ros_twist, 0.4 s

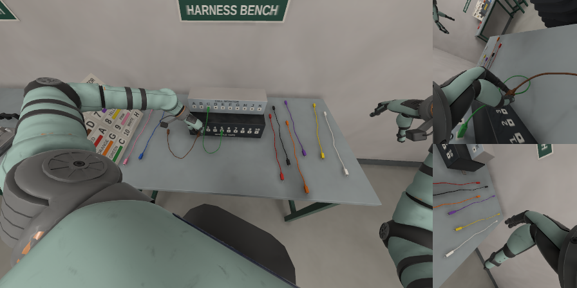R 549 -277 312, 22 -34 -92, 85 52 1, 81, tips 13 -10 103, 18 89 104, 3 90 105. L 420 307 108, 15 2 -99, -15 99 0, 1, tips 13 -30 104, 13 -49 106, 6 -38 53. Base. Head 26 53. Camera 75 34 627, 51 27 -81, 45 -90 -1

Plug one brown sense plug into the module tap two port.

right_twist: {linear: {x: 0.000, y: 0.000, z: 0.000}, angular: {x: 0.00, y: 0.00, z: 0.00}}
right_gripper: {position: 0.081}
right_thumb: {thumb_x: 0.000, thumb_y: 0.000, thumb_z: 0.000}
right_index: {index_x: 0.000, index_y: 0.000, index_z: 0.000}
right_middle: {middle_x: 0.000, middle_y: 0.000, middle_z: 0.000}
left_twist: {linear: {x: 0.065, y: 0.026, z: -0.087}, angular: {x: 0.00, y: 0.00, z: 0.55}}
left_gripper: {position: 0.000}
left_thumb: {thumb_x: 0.000, thumb_y: 0.000, thumb_z: 0.000}
left_index: {index_x: 0.000, index_y: 0.000, index_z: 0.000}
left_middle: {middle_x: 0.000, middle_y: 0.000, middle_z: 0.000}
cmd_vel: {linear: {x: 0.000, y: 0.000}, angular: {z: 0.000}}
head: {pan: 0.00, tilt: 0.00}
